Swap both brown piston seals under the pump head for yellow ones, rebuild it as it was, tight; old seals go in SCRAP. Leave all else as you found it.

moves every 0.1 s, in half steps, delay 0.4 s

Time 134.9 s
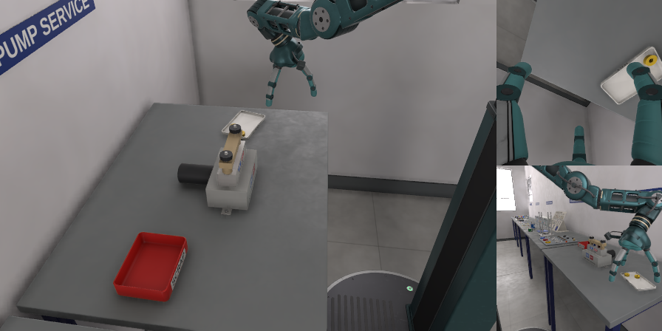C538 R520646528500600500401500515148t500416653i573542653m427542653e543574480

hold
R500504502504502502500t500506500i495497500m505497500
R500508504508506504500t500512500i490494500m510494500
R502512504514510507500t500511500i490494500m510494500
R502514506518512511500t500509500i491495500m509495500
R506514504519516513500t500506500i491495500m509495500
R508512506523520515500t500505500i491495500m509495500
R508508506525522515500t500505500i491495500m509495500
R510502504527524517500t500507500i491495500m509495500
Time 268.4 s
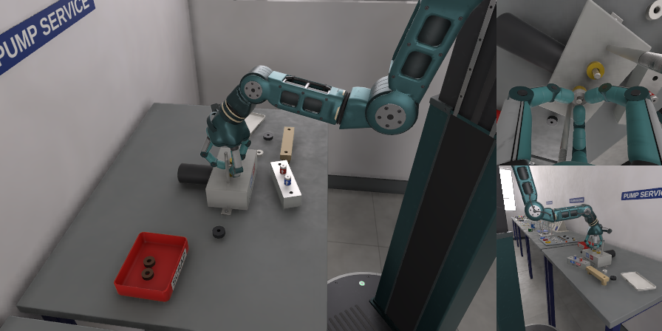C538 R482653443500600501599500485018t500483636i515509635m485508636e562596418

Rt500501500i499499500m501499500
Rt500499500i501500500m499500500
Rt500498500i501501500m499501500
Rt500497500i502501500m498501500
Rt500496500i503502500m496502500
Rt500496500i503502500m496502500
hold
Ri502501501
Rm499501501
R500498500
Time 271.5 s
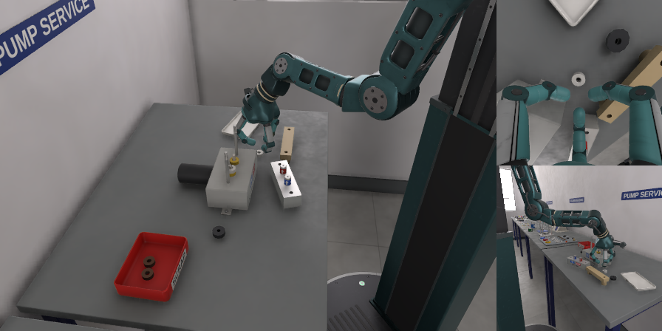C538 R500663480500600499599500485030t500477636i520511637m480511637e562595428

hold
R500510497
R500522497
R498528499
R497526500
R499516502
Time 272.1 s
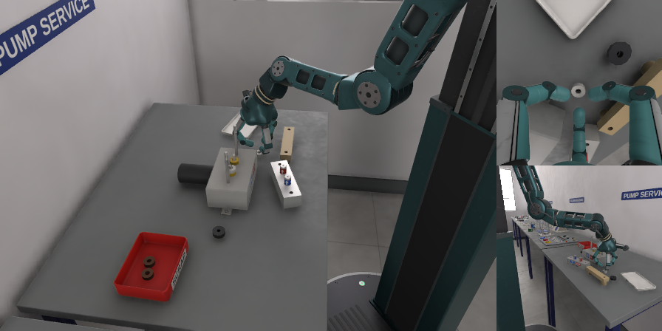C538 R499665482500600500599500485030t500477636i520511637m480511637e560594431

R500506500
hold
hold
hold
Rt500503501i498499500m503498500
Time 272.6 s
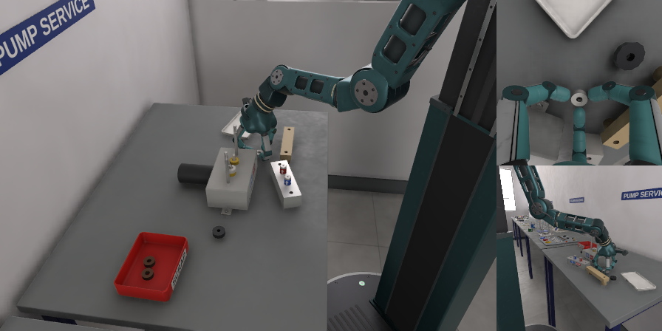C538 R499671482500600500599500485030t500477636i520511637m480511637e559593433

Rt500505501i496497500m505497500
Rt500505500
Rt500504500i496497500m505497500
Rt500504500i496498500
Rt500500499i498499499m502499498
Rt500501497i496498496m504498496
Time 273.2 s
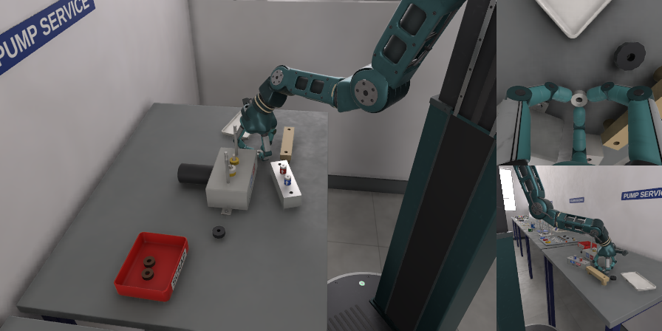C538 R499671482500600500599500485023t500480637i517510637m483510637e559593432

Rt500502497m505497496
Ri497498498m504498498
Rm504498498
Ri496497498m505497497
Rt500504498i495497497
R500500500m506496496
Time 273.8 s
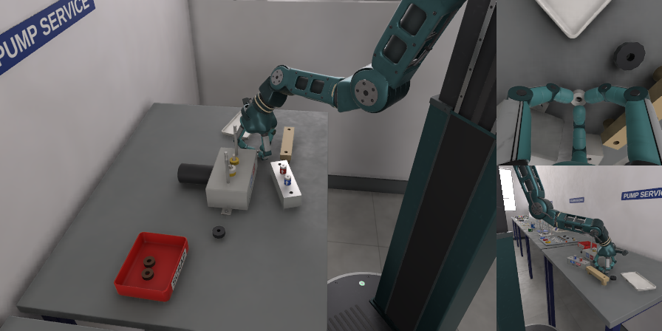C538 R499671482500600500599500485018t500482636i515509635m486508636e559593432

R501492498
R502480494
R505462481
R512450464
R525438448
R533428437
R532426432
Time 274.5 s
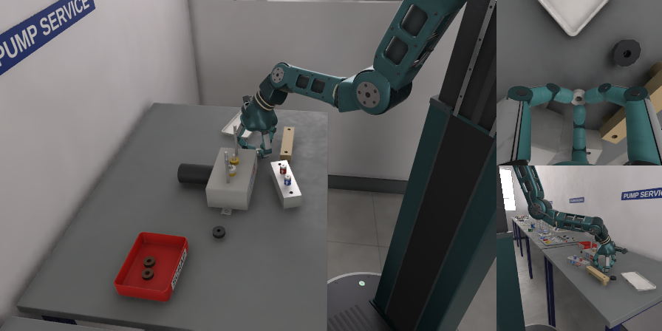C538 R500668481500600500599500485018t500482636i515509636m486508636e560594431

R524428430
R502442438
R479460449
R451482459
R426500471
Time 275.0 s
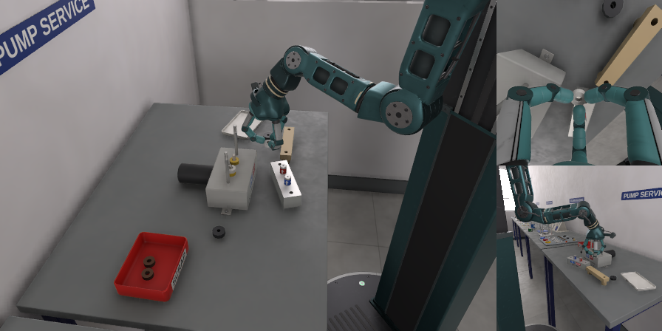C538 R506650466499600500599501485018t500482636i515509636m486508636e570597419

R417514484
R419522493
R437520500
R459514501i495496497m505495496
R480508500i495496497m505495496
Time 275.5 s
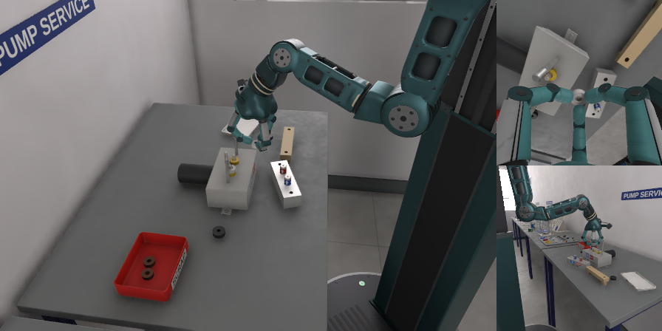C538 R495644454500600500599500485018t500482636i515509636m486508636e570597417

R496502499502500501500i495496497m505495496
Ri495496497m505495496
Ri495496496m505495496
Ri495496496m505495496
R500504500502500501500i495495496m505495496
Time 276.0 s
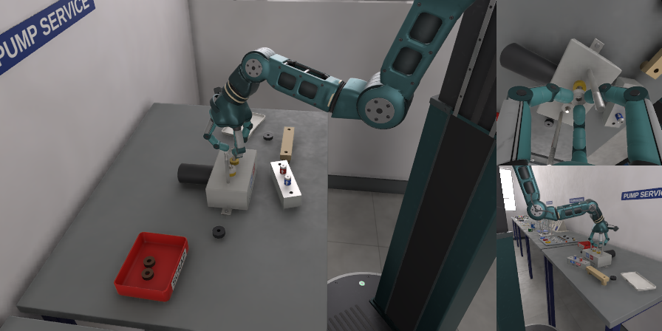C538 R483648454500600500599500485018t500482636i515509636m486508636e559595422

R502510501502500504500i495495496m505495496
R503516500i495495496m505495496
R501518498502500501500i495495496m505495496
R500520500i495495496m505495496
R500522500i495495496m505495496
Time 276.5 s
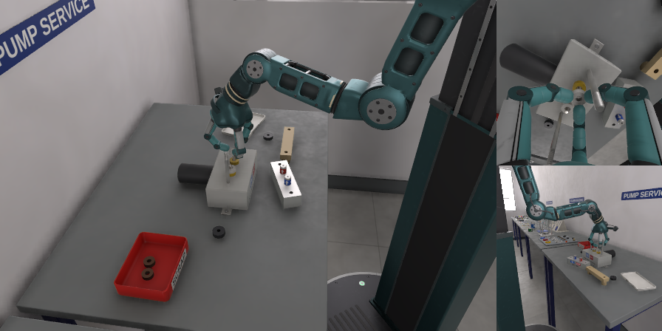C538 R483648454499600501599501485018t500482636i515509636m486508636e560596421

R500514500i495495496m505495496
Ri495495496m505495496
Ri496495496m505495496
Ri496495496m505495496
Ri497496497m504496497
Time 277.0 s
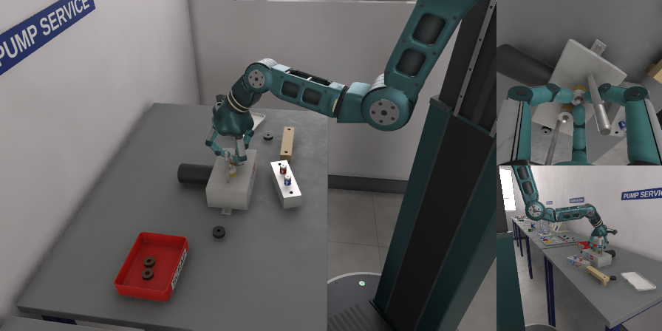C538 R484653454498600502599502485018t500482636i515508636m486508636e561596421

Rt500501499i499499499m501499499
Rt500499500i501500500m499500500
Rt500498500m499501500
Rt500497500i502501500m498501500
Rt500497500i503502500m497502500
R500500500t500497500i504502500m495503500
Ri503502501m496502501
hold
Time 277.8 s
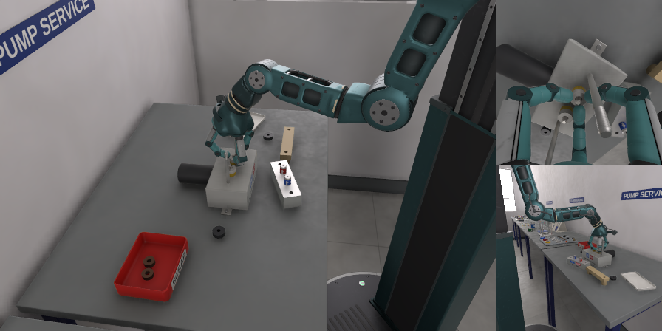C538 R484654454498600502599502485019t500481636i515509636m486508636e561596420

hold
R500498500
R500486500
R500476500
R508480499
R514488498
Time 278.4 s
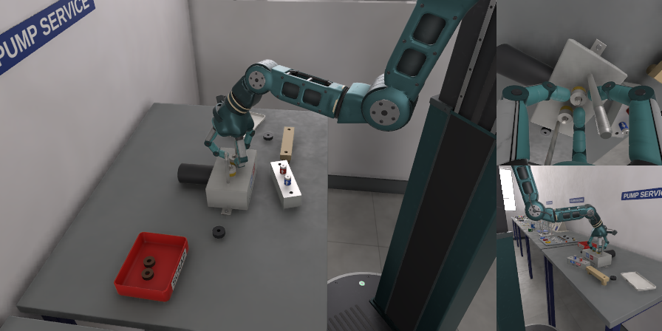C538 R484654454498600502599502485029t500477636i519511636m481511636e561596420

R511496499
hold
hold
hold
Rt500497503i503502502m497502502
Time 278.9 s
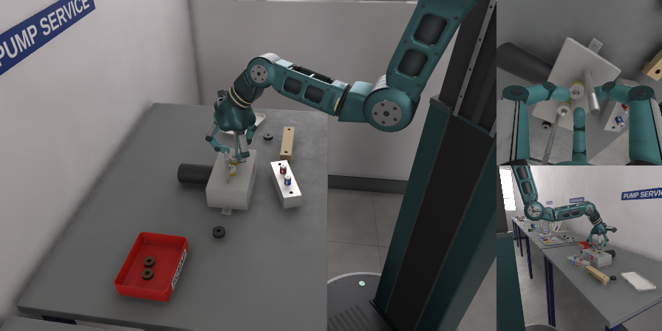C538 R485650454498600502599502485029t500477636i519511637m481511637e562596420

Rt500485512i514508511m486508511
Rt500464518i533519518m468519518
Rt500454513i545526513m455526513
Rt500457504i539522504m461522504
Rt500474498
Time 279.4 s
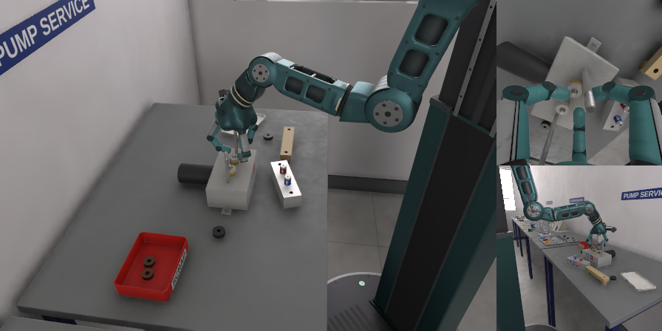C538 R486650454498600502599502485030t500476637i520512637m480512637e563596420

hold
hold
hold
hold
R512492497500498500500t500510500i495497499m504497499
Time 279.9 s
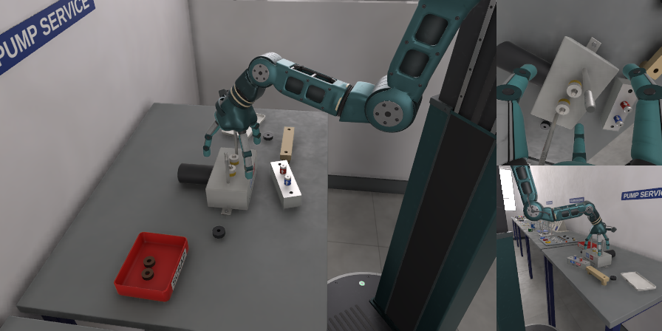C538 R486650454498600502599502485146t500419654i571541654m430541654e562596420

R526486495500494500500t500513500i491495499m509495499
R539482492500490500500t500511500i491495500m509495500
R549480489498488499500t500507500i490494500m510494500
R554484489498486499500t500505500i490494500m510494500
R554490489498484499500t500504500i490494500m510494500
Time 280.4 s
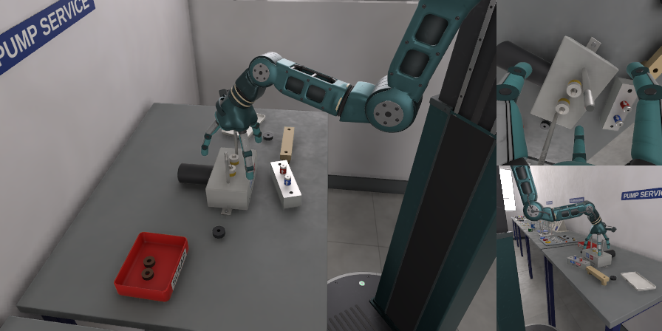C538 R486649454498600502599502486148t500419653i571541653m429541653e563596420

R553500487498482499500t500505500i490494500m510494500
R551510486500482497500t500506500i490494500m510494500
R551520486500482497500t500508500i490494500m510494500
R548526487498482499500t500508500i496498500m504498500
R545530487498484499500t500508500i496498500m504498500
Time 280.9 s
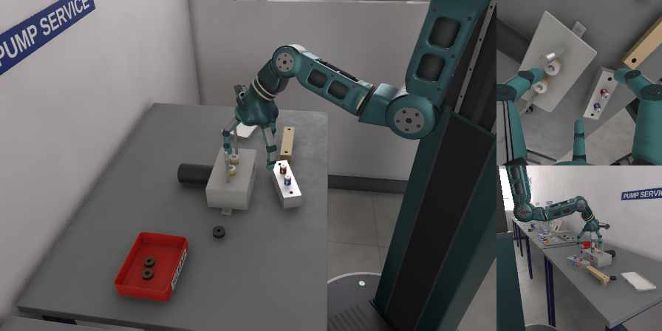C538 R499645451498600501600502497113t500433653i555532653m445532653e573598415

R541532489500486500500t500508500i497498500m503498500
R537528491500490500500t500508500
R530522493500494500500t500501499i494496499m506496499
R516512495t500501500i499499500m501499500
R504504498t500503500i498499500m502499500
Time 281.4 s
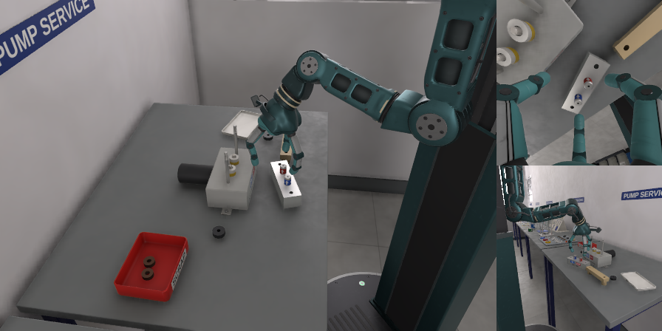C538 R512650447499600500599501514089t500444653i544526653m456526653e581597409

Rt500503500i502501500m498501500
hold
R500502500
R500510500
R500522500500500497500
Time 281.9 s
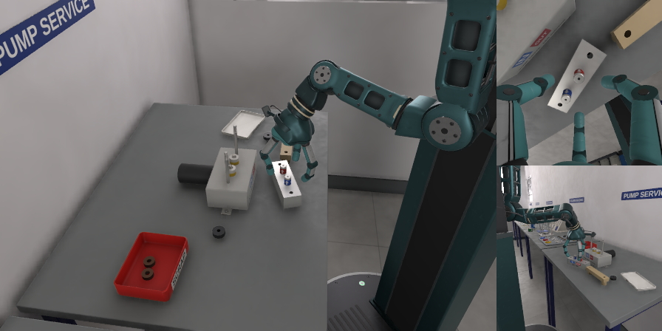C538 R519655446499600500598501519077t500451652i540523652m460523652e585597405

R499534502
R499542502
R500540500
R500532500
R500518500
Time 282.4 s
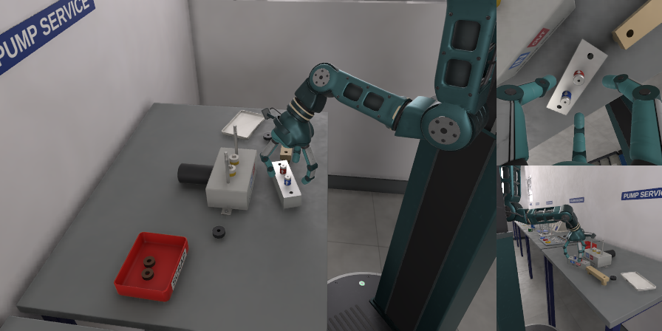C538 R519657446500600500598500519078t500453652i541524652m459524652e585597405

hold
hold
Rt500503500i498499500m502499500
Rt500508500i493496500m507496500
Rt500512500i490494500m510494500
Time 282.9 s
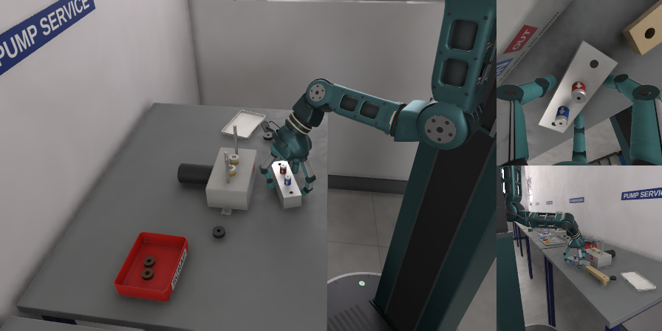C538 R518666446501600500598499519078t500453652i541524652m459524652e584597406

Rt500512500i490494500m510494500
Rt500499500i490494500m510494500
Rt500511497i488493496m512493496
Rt500530488i470482483m530483483
Rt500546476i458475466m542475466
R500500500t500549472i460476466m540476467
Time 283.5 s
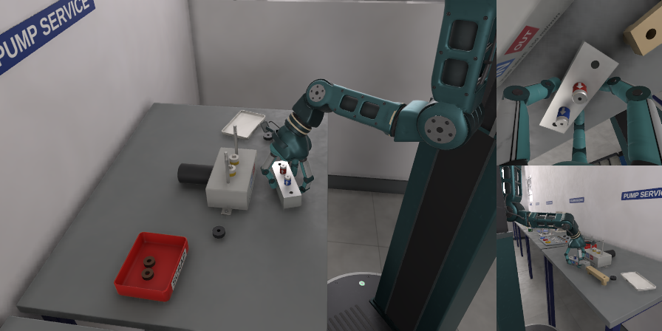C538 R518666446500600500598500519058t500460653i531518652m469518652e584597406

Ri467480474m532480475
R498498499t500553473i476483481m524483481
R500498500i481484484m519485484
R502498501i482484485m518484485
R504500501i483483485m517483485
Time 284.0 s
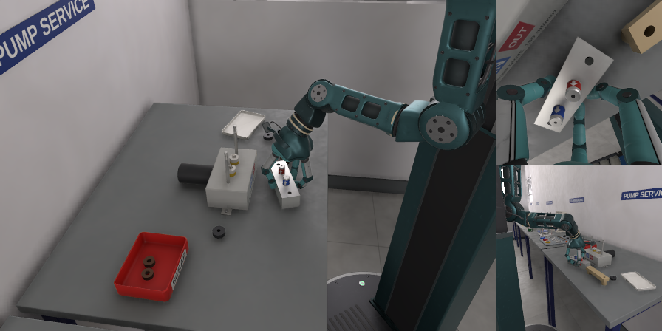C538 R519666446500600500598500519034t500453652i512507645m487507645e584597406

R504500501i484482485m516482485
R506500502i484481485m516481485
R507500500i485480485m515480485
R507500500500500500500t500555472i486479485m514479485
Ri487479485m513479485
Ri488478486m512478486
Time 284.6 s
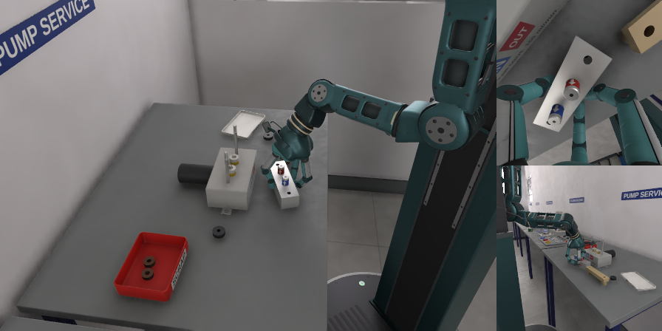C538 R519666446500600500598500519033t500452652i512507645m488507645e584597405

R504498501i489478486m511478486
R503492500i490478487m510478487
R503484500i490477487m509477487
R500476500i490477487m509477487
R496466502i490477487m509477487
R490454503500502503500i491477487m509477487
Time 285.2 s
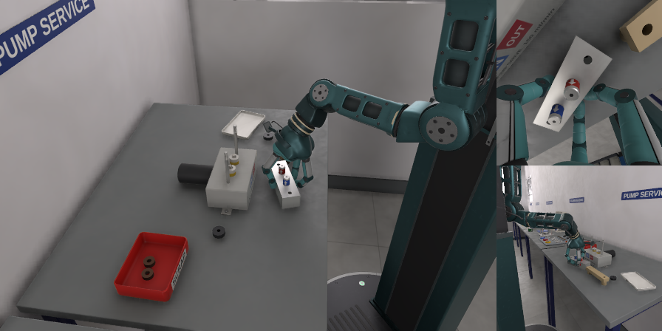C538 R520666446500600500598500519033t500452652i512507645m488507645e584597405

R486434502500504503500t500555471i491477487m509477487
R476418502500508503500i491477487m509477487
R470412500500512503500i491477487m509477487
R466412499500516503500i491477487m509477487
R464410500500518503500i491477488m509477488
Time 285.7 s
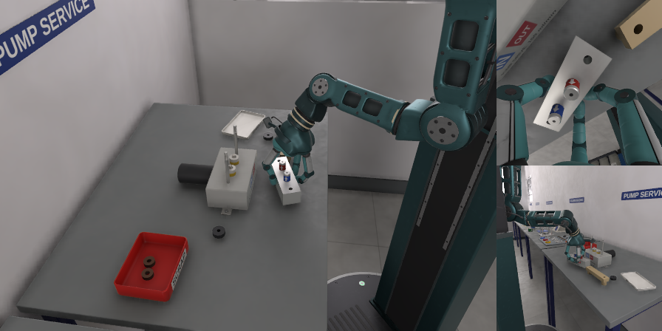C538 R520661446501600500598499518033t500452652i512507645m488507645e585597405

R462412501500518503500i491477488m509477488
R456416501499520504500i491477488m509477488
R448422503499520504500i491477488m509477488
R439432504500518503500i491477488m509477488
R431452505500514503500i491477488m509477488
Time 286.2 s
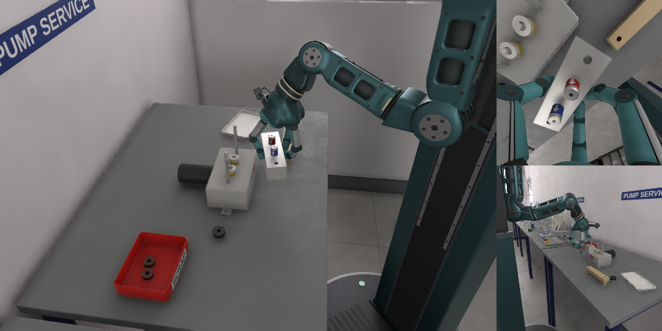C538 R512641446502600500600498507033t500452652i512507645m488507645e581597409

R428472505500512503500i491477488m509477488
R442488506500510503500i491478488m508478488
R461496505500506503500i491478488m508477488
R483498502i491478488m509477488
R497492500i491478488m509477488
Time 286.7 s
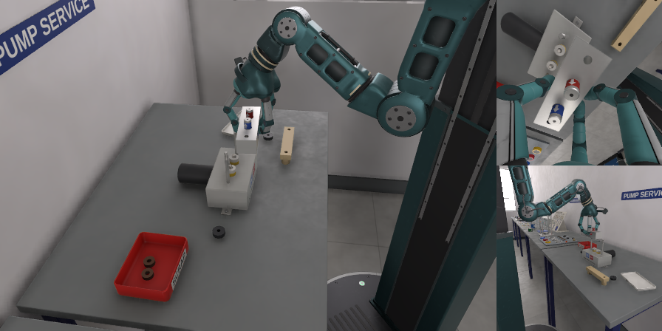C538 R497625447501600500600499490033t500452652i511507646m488507646e566597418

Ri491478488m509477488
Ri491477487m509477487
Ri491477487m509477487
Ri491478487m509477487
Ri491478488m509477488
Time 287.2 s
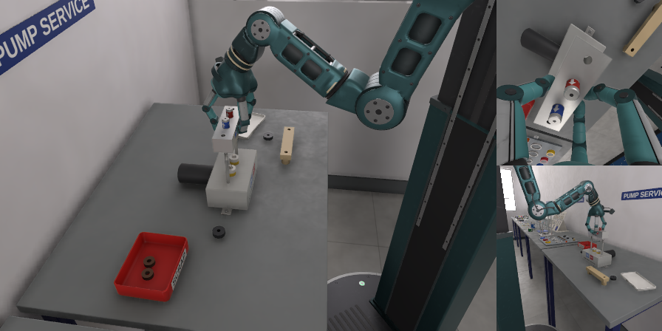C538 R487626448502600500599498485033t500452652i511507646m488507646e558595421

R504488498501500506500i491478488m509477488
Ri491478487m509477487
R503488500500500503500i491478487m509477487
Ri491478487m509477487
Ri491478487m509477487
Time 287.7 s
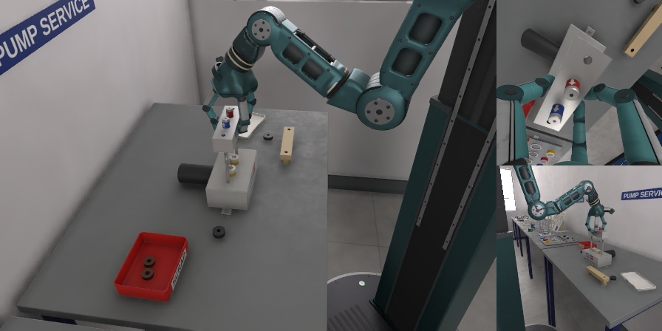C538 R487626448501600500599499485033t500452652i511507646m488507646e559595421

R503494500i491478487m509477487
R506502499499500504500i491478488m509477487
R508508499i491478488m509477487
R506508499i491478487m509477487
R503508500i491478487m509477487
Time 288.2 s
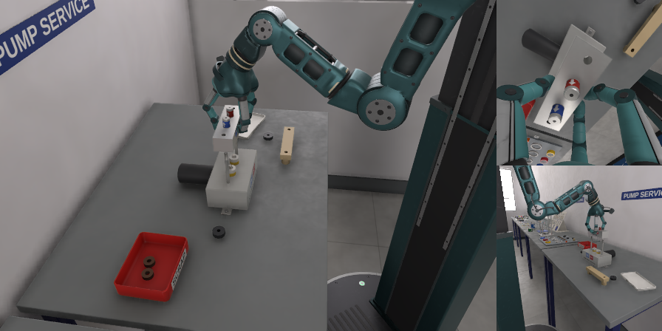C538 R487625448501600500599499485033t500452652i511507646m488507646e559595421

R503514500i491478488m509477487
R503514500i491478488m509477487
R503506500i491478488m509477487
R503500500i491478487m509477487
R503496500i491478487m509477487
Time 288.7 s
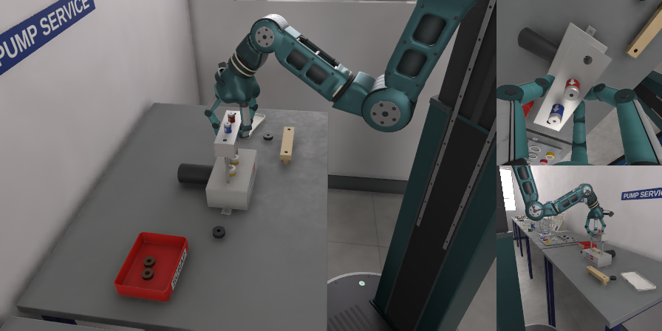C538 R488630448500600499599500485033t500452652i511507646m488507646e561596420

R503496500i491477487m509477487
Ri491477487m509477487
Ri491477487m509477487
Ri491477487m509477487
Ri491477487m509477487
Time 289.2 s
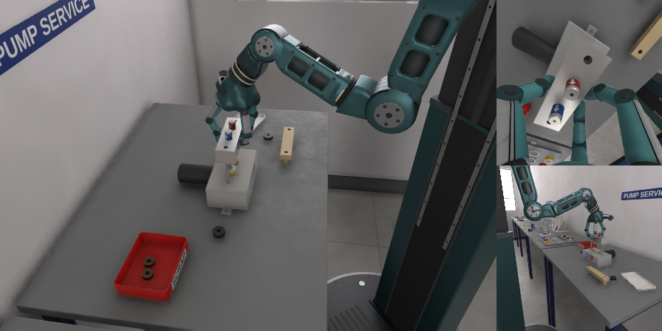C538 R488634448500600499599500485033t500452652i512507646m488507646e563596419

Ri491477487m509477487
Ri491477487m509477487
Ri491477488m509477487
R503488500i491477488m509477487
Ri491477487m509477487
Ri491477487m509477487
Rt500555474i473484474m527484474
R503490500
R503500500
R503512500
R502524497t500556473i475486476m525485476
R501530498
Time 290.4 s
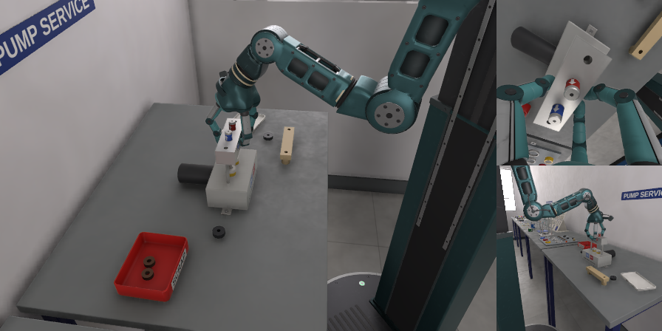C538 R488634448500600499599500485033t500452652i511506645m489506646e563596419

R503524500
R503514500
R503506500
R504502498
R503500500
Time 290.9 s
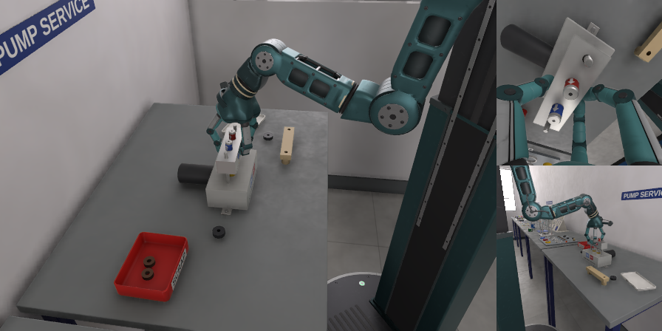C538 R488642448500600499599500485031t500451652i510506645m490506645e564597418

R502500501
R500500500
R498498499500500503500
R501496498
R501494498
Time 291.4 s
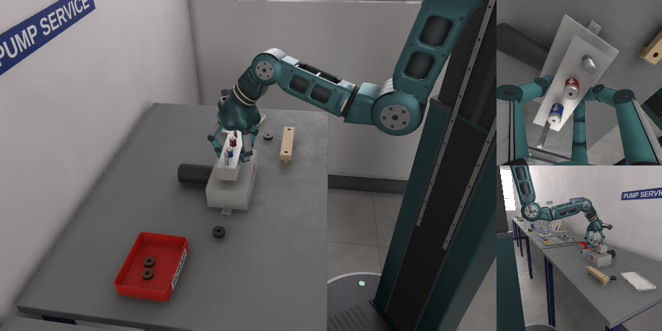C538 R488646448500600499599500485031t500451652i510506645m490506645e565597418

R504494498
R506496499
R503498502
R503500502
R500504503
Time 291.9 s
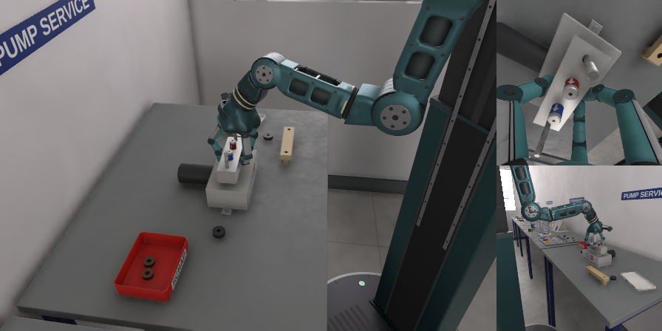C538 R488649448500600499599500485031t500451652i510506645m490506645e565597418

R500508500
R500508500
R501508498
R501510498
R501510498
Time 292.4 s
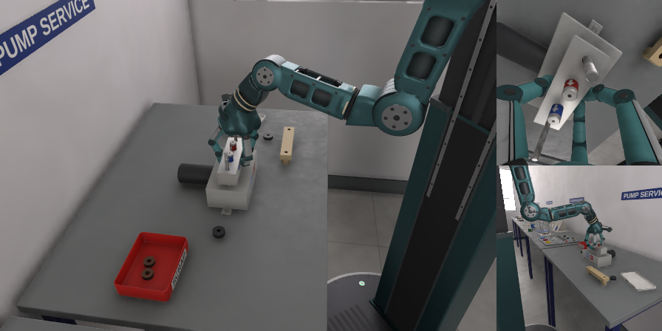C538 R488650448500600499599500485031t500451652i510506644m490506645e565597418

hold
hold
R501508498500500497500t500545483i480489484m520488483
R501502498t500516497i493496495m508496495
R501500498t500499500i501500500m500500501
